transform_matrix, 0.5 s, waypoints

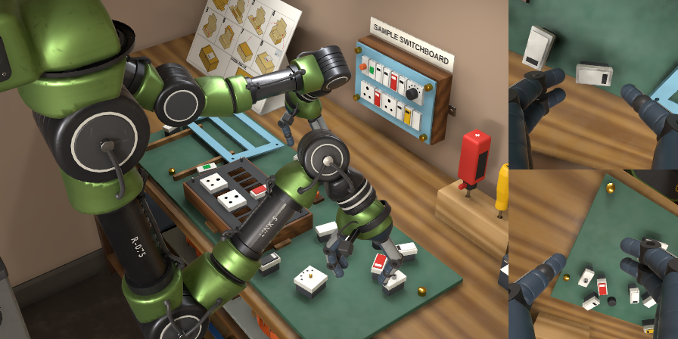R 456 -312 166, 0 0 -100, -53 85 0, 56, tips 0 -37 146, 12 36 147, -12 36 147. L 679 155 80, 0 0 -100, -35 94 0, 57, tips 0 38 145, 12 -37 147, -12 -37 147. Base. Camera -122 -948 1006, 41 69 -59, 84 -55 -6
right matrix: -0.849 -0.529 0.001 0.456 -0.529 0.849 0.001 -0.312 -0.001 0.000 -1.000 0.166; gripper: 0.056; thumb: 0.000 -0.037 0.146; index: 0.012 0.036 0.147; middle: -0.012 0.036 0.147
left matrix: -0.935 -0.354 -0.001 0.679 -0.354 0.935 0.000 0.155 0.001 0.000 -1.000 0.080; gripper: 0.057; thumb: 0.000 0.038 0.145; index: 0.012 -0.037 0.147; middle: -0.012 -0.037 0.147
base: 0.000 0.000 0.000

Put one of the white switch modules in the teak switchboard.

right matrix: -0.850 -0.527 0.000 0.456 -0.527 0.850 0.002 -0.312 -0.001 0.002 -1.000 0.165; gripper: 0.057
left matrix: -0.939 -0.343 -0.003 0.678 -0.343 0.939 0.000 0.156 0.002 0.001 -1.000 0.052; index: 0.012 -0.036 0.147; middle: -0.012 -0.036 0.147
